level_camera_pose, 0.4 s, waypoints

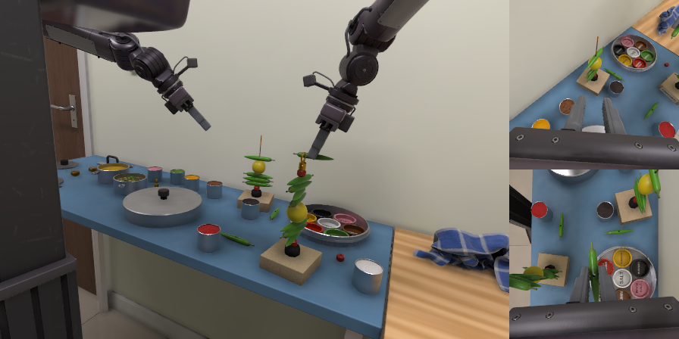R 152 146 706, -32 94 12, 36 0 93, 13. L -131 119 858, 67 72 17, 24 1 -97, 25. Base. Camera 1188, 2 27 96, 100 -7 0
R538536427468594512536500593013 L467530465567572517524501403025 B500500500

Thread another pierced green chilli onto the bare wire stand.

R523530444467594510529500596010
